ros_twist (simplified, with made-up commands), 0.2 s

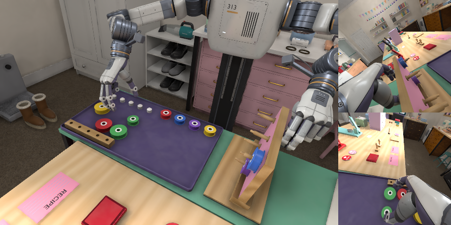R 593 -251 119, 0 39 -92, 93 -33 -14, 78, tips 14 0 124, 24 93 126, 6 94 126, -10 40 66, -21 40 59. L 587 237 162, 28 -16 -95, -96 4 -29, 46, tips 15 -16 124, 23 -77 125, 7 -77 125, -10 -40 66, -21 -39 59. Base. Camera 1086 122 535, -73 -31 -60, -43 90 6

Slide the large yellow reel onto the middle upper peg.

right_twist: {linear: {x: -0.053, y: -0.216, z: -0.031}, angular: {x: -0.63, y: -0.02, z: 0.06}}
right_gripper: {position: 0.079}
right_thumb: {thumb_x: 0.000, thumb_y: 0.000, thumb_z: 0.000}
right_index: {index_x: 0.000, index_y: 0.000, index_z: 0.000}
right_middle: {middle_x: 0.000, middle_y: 0.000, middle_z: 0.000}
right_ring: {ring_x: 0.000, ring_y: 0.000, ring_z: 0.000}
right_little: {little_x: 0.000, little_y: 0.000, little_z: 0.000}
left_twist: {linear: {x: 0.000, y: 0.000, z: 0.000}, angular: {x: 0.00, y: 0.00, z: 0.00}}
left_gripper: {position: 0.046}
left_thumb: {thumb_x: 0.000, thumb_y: 0.000, thumb_z: 0.000}
left_index: {index_x: 0.000, index_y: 0.000, index_z: 0.000}
left_middle: {middle_x: 0.000, middle_y: 0.000, middle_z: 0.000}
left_ring: {ring_x: 0.000, ring_y: 0.000, ring_z: 0.000}
left_little: {little_x: 0.000, little_y: 0.000, little_z: 0.000}
cmd_vel: {linear: {x: 0.000, y: 0.000}, angular: {z: 0.00}}
